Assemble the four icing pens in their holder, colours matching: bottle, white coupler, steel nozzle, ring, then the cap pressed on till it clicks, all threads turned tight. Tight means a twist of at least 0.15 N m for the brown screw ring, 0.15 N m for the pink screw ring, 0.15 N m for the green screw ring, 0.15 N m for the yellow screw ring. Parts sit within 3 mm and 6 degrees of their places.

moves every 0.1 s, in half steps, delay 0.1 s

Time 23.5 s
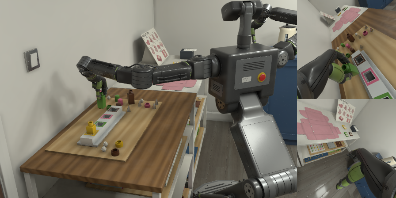C521 R653594733501600501466500594096t515488623i521606624m504606625r487607622l472604602e726562672 L434636620500600501472501404028t515477624i524434626m506433625r490457556l478458551e488594568

L503500394e528490462
L503498401498498501500e525498466
L503500418
L502504436
L502506460499500498500
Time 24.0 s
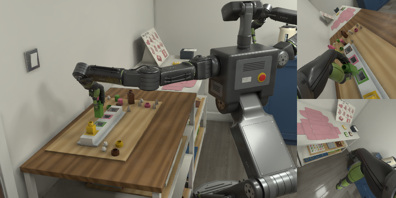C521 R653594733501600501466500594096t515488623i521606624m504606625r487607622l472604602e726562672 L435637594500600501473500404028t515477624i524434626m506433625r490457556l478458551e496593557

L500508483
L501510497
L501508502
L501506502
L501504502
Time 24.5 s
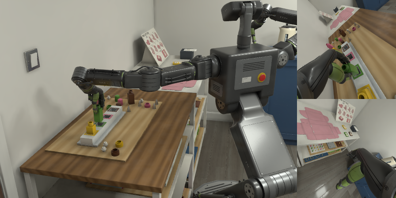C521 R653594733501600501466500594096t515488623i521606624m504606625r487607622l472604602e726562672 L435639590500600500473500404028t515477624i524434626m506433625r490457556l478458551e497593556

hold
L502500503
hold
hold
L499498503
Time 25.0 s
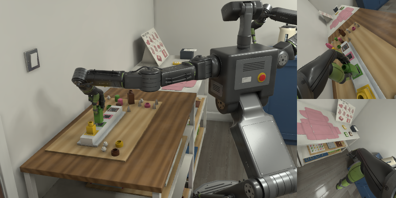C521 R653594733501600501466500594096t515488623i521606624m504606625r487607622l472604602e726562672 L435640590500600500473500404028t515477624i524434626m506433625r490457556l478458551e497593556

hold
hold
hold
hold
L502496506
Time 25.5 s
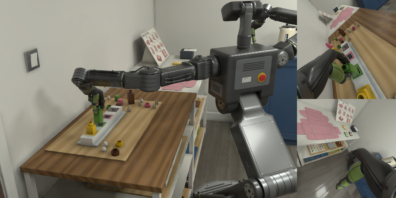C521 R653594733501600501466500594096t515488623i521606624m504606625r487607622l472604602e726562672 L435640590500600500473500404028t515477624i524434626m506433625r490457556l478458551e496594556

hold
hold
hold
L501504504500496500500
L502508506500494500500
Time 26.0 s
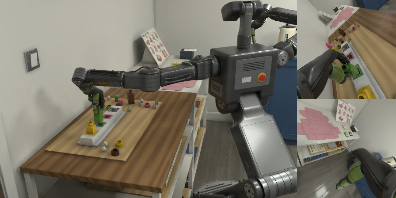C521 R653594733501600501466500594096t515488623i521606624m504606625r487607622l472604602e726562672 L435640590500600500473500404028t515477624i524434626m506433625r490457556l478458551e496593556

L503510508500494500500
L503510508500494500500
L502508503
L501506502
L501510502
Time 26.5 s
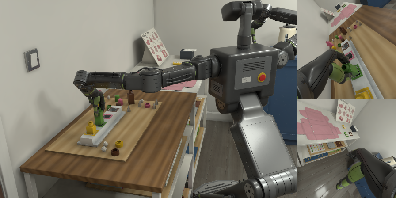C521 R653594733501600501466500594096t515488623i521606624m504606625r487607622l472604602e726562672 L435644591500600500478501403028t515477624i524434626m506433625r490457556l478458551e497594555

L502514503
L502520503
L501524504
L501522504
L502514503
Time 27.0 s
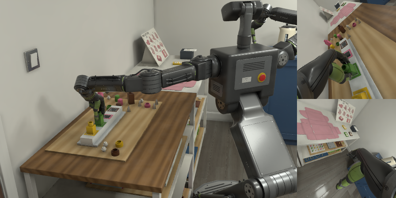C521 R653594733501600501466500594096t515488623i521606624m504606625r487607622l472604602e726562672 L435649591500600500478500403028t515477624i524434626m506433625r490457556l478458551e497596555

L502506503
L502502503
hold
hold
hold
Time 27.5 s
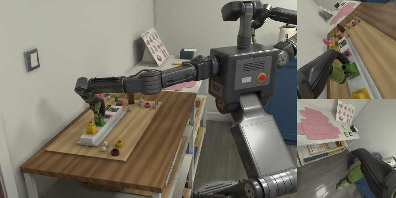C521 R653594733501600501466500594096t515488623i521606624m504606625r487607622l472604602e726562672 L435651591500600500478500403028t514477624i524435626m506433625r490457556l478458551e497596555

Lt501490498i499505499m500504499
Lt500499500i500500501m500501500
L499496503t500502500i500498500m500498500
L501490502t500504500i500496500m500496500
L501472502t500507500i500488499m500490500r500501502l500501501
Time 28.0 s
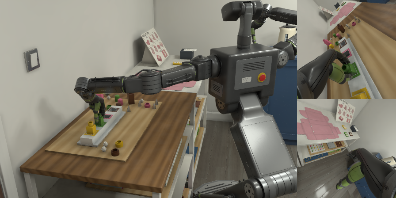C521 R653594733501600501466500594096t515488623i521606624m504606625r487607622l472604602e726562672 L435651591500600500477501403032t514480624i524433626m507432625r490457556l478458551e497596555

L501454504i500490499r500500504l501502505
L500440517500494500500t501503500m500495500r500501504l500501503
L498436533499488498500t501499500i500499500r500503504l501502505
L494444555497478499500r500503504l501501504
L490460579498468501500t500498500r500501504
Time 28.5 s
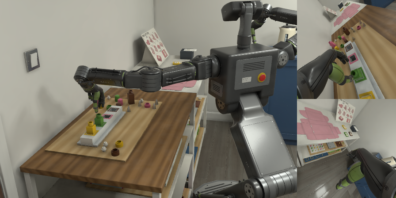C521 R653594733501600501466500594096t515488623i521606624m504606625r487607622l472604602e726562672 L434638596501600500484500401047t515485624i524423625m507423625r490459561l478460556e497593555

L488476597500458500500r500499503
L486488608500450500500r500500502l500500502
L485498617500440500500r500500502
L485506621501432502500
L487510617501432502500
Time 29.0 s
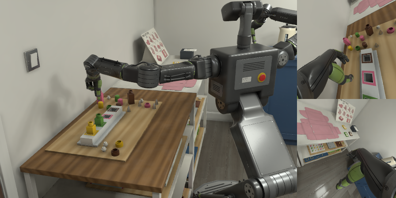C521 R653594733501600501466500594096t515488623i521606624m504606625r487607622l472604602e726562672 L430634623501600499529499404045t515483624i524423625m507423625r490460565l479461560e495590558

L487510610501434502500
L486510608501434502500
L486512611501434502500
L485514614500436500500
L485514617500436500500
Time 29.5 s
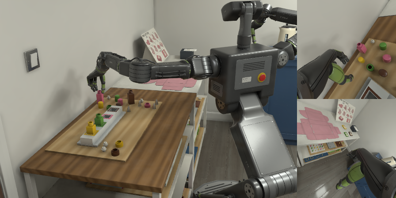C521 R653594733501600501466500594096t515488623i521606624m504606625r487607622l472604602e726562672 L426637653501600500579499438045t515483624i524423625m507423625r490460566l479461560e487589571

L483514615501440502500
L485514607499450503500
L489514587498462501500
L492512563498474501500
L497510538498486501500
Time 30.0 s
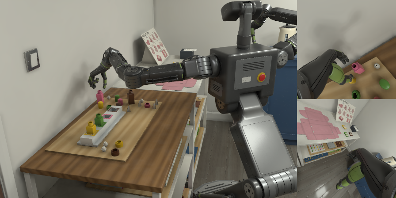C521 R653594733501600500466500594096t515488623i521606624m504606625r487607622l472604602e726562672 L422642680501600501598499479045t515483624i524423625m507423625r490460566l479461560e478605604

L500508517498494501500
L501504504501496502500
L500502500
L502500499500500500500
hold
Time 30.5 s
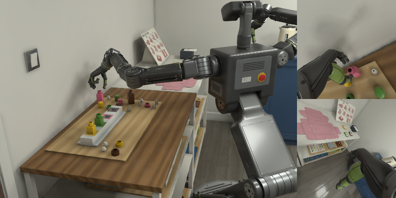C521 R653594733501600500466500594096t515488623i521606624m504606625r487607622l472604602e726562672 L421644684500600501599500484045t515483624i524423625m507423625r490460566l479461560e479608612

hold
hold
hold
hold
L502498496
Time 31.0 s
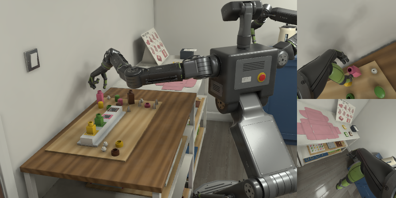C521 R653594733501600500466500594096t515488623i521606624m504606625r487607622l472604602e726562672 L421644684500600500599500484045t515483624i524423625m507423625r490460566l479461560e479608612

L501498494
hold
hold
hold
L504518495
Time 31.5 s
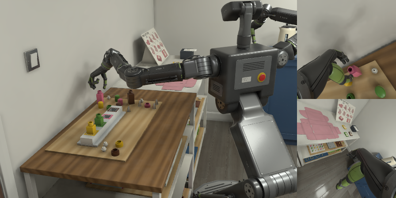C521 R653594733501600500466500594096t515488623i521606624m504606625r487607622l472604602e726562672 L421644684500600500599500484045t515483624i524423625m507423625r490460566l479461560e479608611

L504540492500498500500
L503546493
L501538497
L502522499
hold
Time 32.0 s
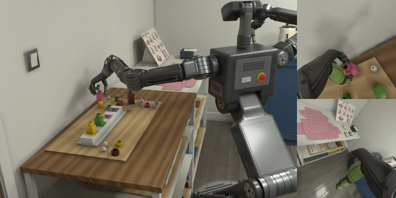C521 R653594733501600500466500594096t515488623i521606624m504606625r487607622l472604602e726562672 L421654683500600500599500485045t515483624i524423625m507423625r490460566l479461560e479610609

hold
hold
L502498499t500495500i500505500m500505500
hold
Lt500495500i500505500m500505500
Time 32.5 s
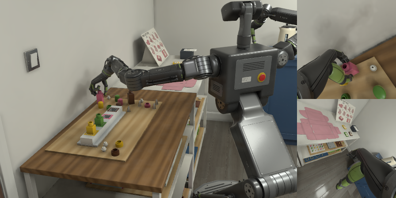C521 R653594733501600500466500594096t515488623i521606624m504606625r487607622l472604602e726562672 L422654683500600500599500485040t515481624i524426626m507426625r490460566l479461560e479610609

Lt500496500i500505500m500505500
Lt500496500i500506500m500505500
Lt500496500i500506500m500505500
Lt500497499i499502499m500501499
Lt501490498i499503499m500504498r500500499l500500498
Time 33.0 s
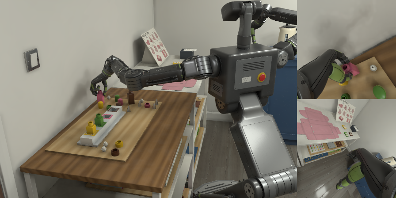C521 R653594733501600500466500594096t515488623i521606624m504606625r487607622l472604602e726562672 L422654683500600500599500485031t515478625i524432626m507432626r490460566l479461560e479610609

Lt501484496i499506498m499506497r500500497l501500497
Lt502482495i499508498m499508497
L503484498t501483496i499509498r500500497l501499497
L502460496m500509498r500500497e498484497
L506442484l500500498e495474486
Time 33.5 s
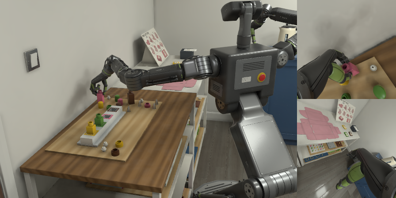C521 R653594733501600500466500594096t515488623i521606624m504606625r487607622l472604602e726562672 L422652682500600500599500485028t515475624i524432625m506432625r490460562l479460556e479610609

L511436463r500500497l500500498
L517444440500502500500
L521458421500504500500r500499497l500499498
L526472406500506500500
L527482397500506500500
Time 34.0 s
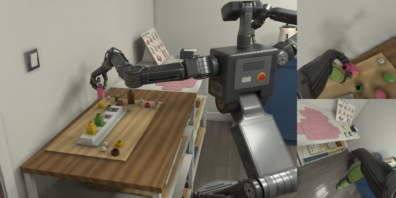C521 R653594733501600500466500594096t515488623i521606624m504606625r487607622l472604602e726562672 L425639668500600500598500483028t515476624i524432625m506432626r490459558l479459553e479602596

L530490391500506500500r500499498l500499498
L532494387499506498500
L531494385499506498500e560434399
L530494388502506499500r499499499e569446405
L529496393502506499500e571456419
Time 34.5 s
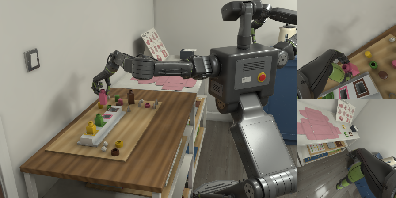C521 R653594733501600500466500594096t515488623i521606624m504606625r487607622l472604602e726562672 L433637638500600500597500477028t515476624i524432625m506432626r490458556l478458551e490584567

L527498397499506498500
L523500412
L517502433500502500500
L511506456500502500500
L505510479
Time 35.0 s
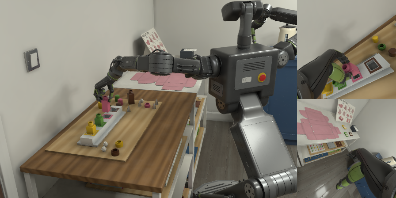C521 R653594733501600501466500594096t515488623i521606624m504606625r487607622l472604602e726562672 L440638614500600501596501474028t515476624i524432625m506432626r490458556l478458551e508575549

L501510494
L500510500
L501508502
L502504503
L499502503
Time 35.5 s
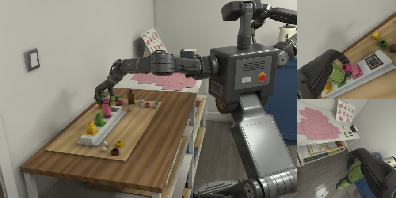C521 R653594733501600501466500594096t515488623i521606624m504606625r487607622l472604602e726562672 L440641612500600501596500473028t515476624i524432625m506432626r490458556l478458551e510575547

hold
L499500503
hold
L501498502
hold
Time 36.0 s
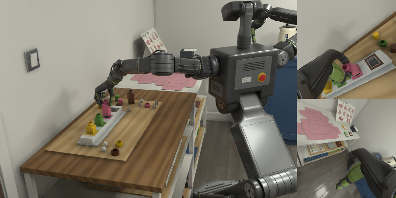C521 R653594733501600501466500594096t515488623i521606624m504606625r487607622l472604602e726562672 L440641612500600500596500473028t515476624i524432625m506432626r490458556l478458551e510575547

hold
hold
hold
L501498504
hold
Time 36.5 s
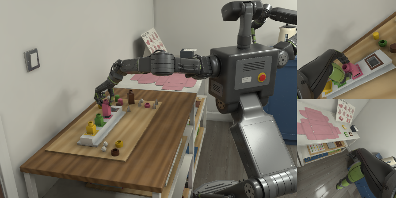C521 R653594733501600501466500594096t515488623i521606624m504606625r487607622l472604602e726562672 L440641612500600501596500473028t515476624i524432625m506432626r490458556l478458551e510575547

hold
hold
L498504501498502501500
L499508498497502502500
L500510500
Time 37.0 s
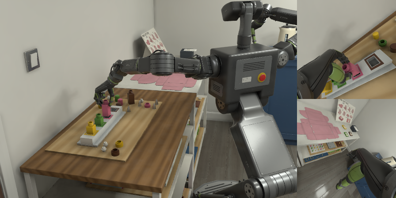C521 R653594733501600501466500594096t515488623i521606624m504606625r487607622l472604602e726562672 L440642612500600500596500473028t515476624i524432625m506432626r490458556l478458551e509575548

L501510502
L501510502
L501514502
L499522503
L499526503
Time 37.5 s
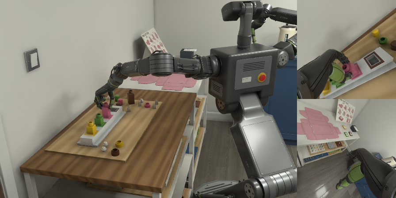C521 R653594733501600501466500594096t515488623i521606624m504606625r487607622l472604602e726562672 L440646612499600499596501472028t515476624i524432625m506432626r490458556l478458551e509576548

L501522502
L501514502
L502508503
hold
L499500503
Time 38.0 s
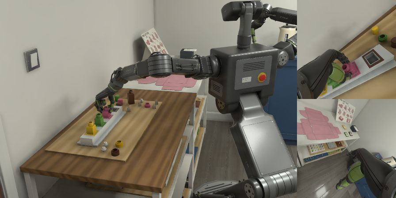C521 R653594733501600501466500594096t515488623i521606624m504606625r487607622l472604602e726562672 L440651612499600499596501472028t515476624i524432625m506432626r490458556l478458551e507577549

L499500503
hold
hold
Lt501491498i500504499m500504498
L501498502t501500500i500500501m500501500
